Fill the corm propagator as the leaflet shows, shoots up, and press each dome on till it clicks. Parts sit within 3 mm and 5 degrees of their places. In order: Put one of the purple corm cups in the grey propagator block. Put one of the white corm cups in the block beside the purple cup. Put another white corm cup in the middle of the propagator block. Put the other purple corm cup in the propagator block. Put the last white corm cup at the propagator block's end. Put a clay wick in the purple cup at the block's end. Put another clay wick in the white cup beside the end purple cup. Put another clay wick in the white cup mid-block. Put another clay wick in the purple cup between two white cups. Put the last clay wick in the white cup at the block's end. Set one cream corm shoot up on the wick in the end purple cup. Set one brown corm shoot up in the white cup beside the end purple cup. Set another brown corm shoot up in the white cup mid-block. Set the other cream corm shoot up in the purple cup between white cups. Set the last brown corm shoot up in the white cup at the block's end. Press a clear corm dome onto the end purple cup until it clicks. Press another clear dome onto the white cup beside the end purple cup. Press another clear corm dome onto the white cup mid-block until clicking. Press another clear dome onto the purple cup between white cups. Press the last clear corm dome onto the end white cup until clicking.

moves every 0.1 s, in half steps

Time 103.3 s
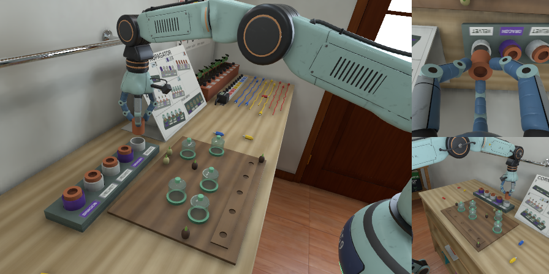C530 R459590422498600501425499434031t500477647i520512646m479512646e534517376

hold
hold
hold
hold
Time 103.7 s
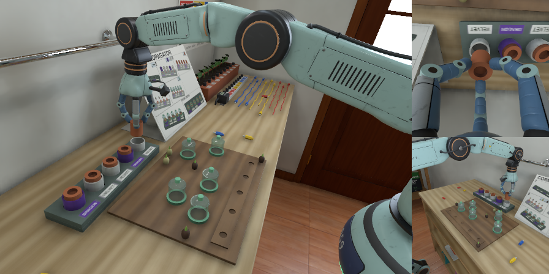C530 R459591422498600501425499434031t500477647i520512646m479512646e533518375

hold
R500498502
hold
R500500502
hold
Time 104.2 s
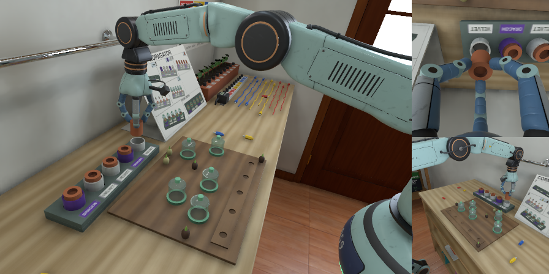C530 R459591423497600501425499434031t500477647i520512646m479512646e533519376

hold
R502512500
R504524501
R502528500
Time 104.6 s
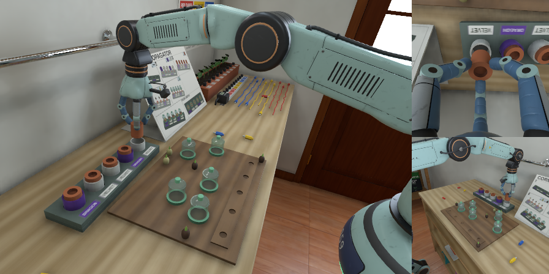C530 R459593423498600501425499434031t500477647i520512646m479512646e533519376

R500526500
R500524500
R500522500
R500524500
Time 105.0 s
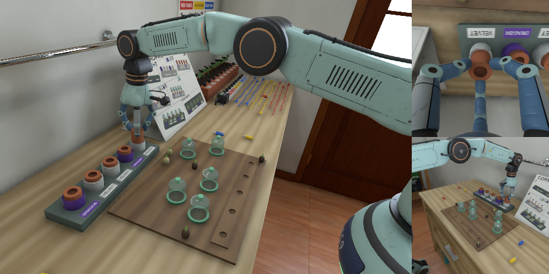C530 R459599423498600501425499434031t500477647i520512646m479512646e533521376

R500524500
R500522500
R500520500
R500516500
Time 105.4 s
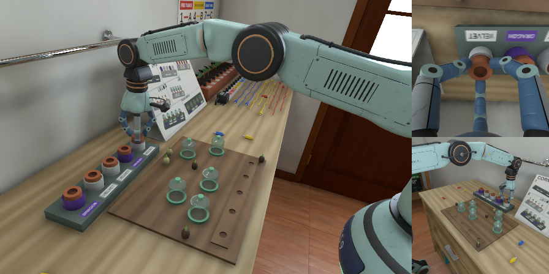C530 R459604423498600501425499434031t500477647i520512646m479512646e532524376

R500514500
hold
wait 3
Rt500507497i492495497m507496497
Rt500502499i497498499m502499499
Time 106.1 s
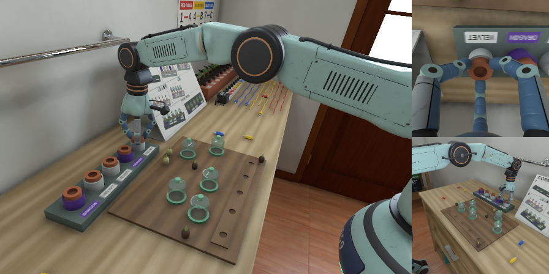C530 R459605423497600501425499434031t500477647i520512646m479512646e532525376

Rt500499500i501500500m499501500
Rt500497500i503502500m497502500
Rt500495500i505503500m496502500
Rt500492500i507504500m494504500
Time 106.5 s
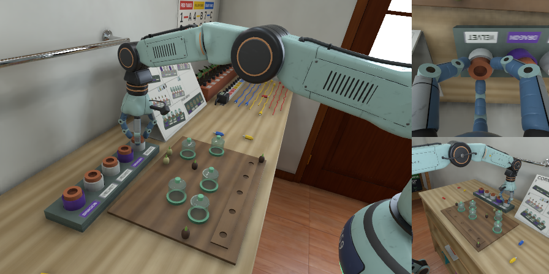C530 R459605423497600501425499434038t500473647i523513646m476514646e532525376

Rt500494500i505503500m496502500
Rt500497500
hold
R500494500
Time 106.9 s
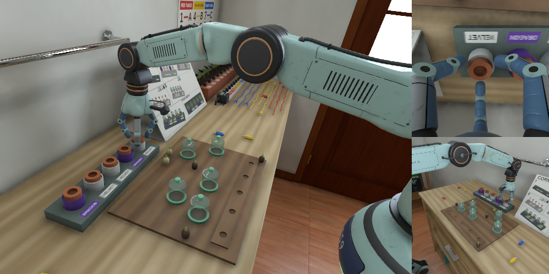C530 R459605423497600501425499434048t500468647i528516646m472516646e532525376

R500488500
R500480500
R502474498
R509470495
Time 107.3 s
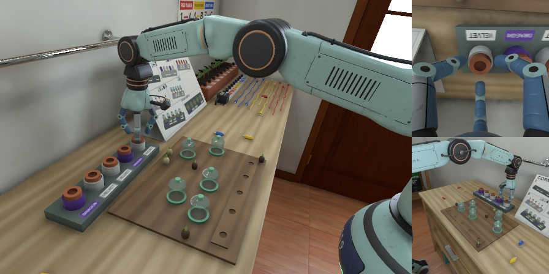C530 R459601422497600501425499434048t500468647i528516646m472516646e533522376

R515470492500502500500
R522474489500508500500
R529480484500514498500
R538486479498524498500
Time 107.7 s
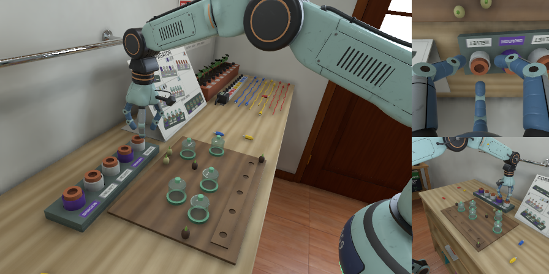C530 R465596420498600501420499440048t500468647i528516646m472516646e535509374

R544490476498530498500
R548494477498534498500
R548498475498536498500
R544500478498534498500
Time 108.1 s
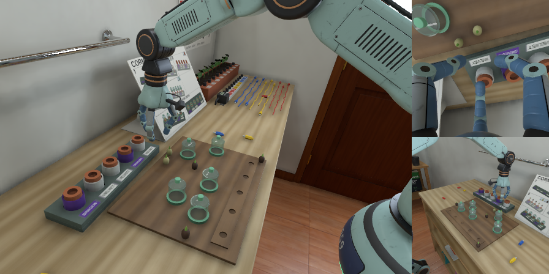C530 R475595414499600501407499463048t500468647i528516646m472516646e540496372

R537502481498534498500
R533504483498534498500
R529506484500530500500
R522510489500516500500
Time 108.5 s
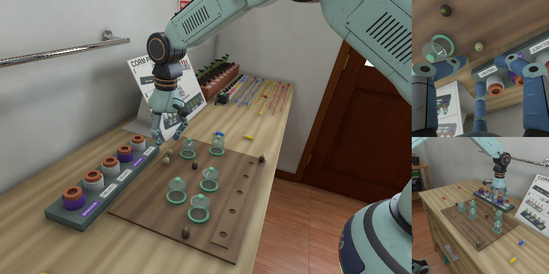C530 R482596411499600501401499485048t500468647i528516646m472516646e543489370

R515512492
R507512495
R500510498
hold
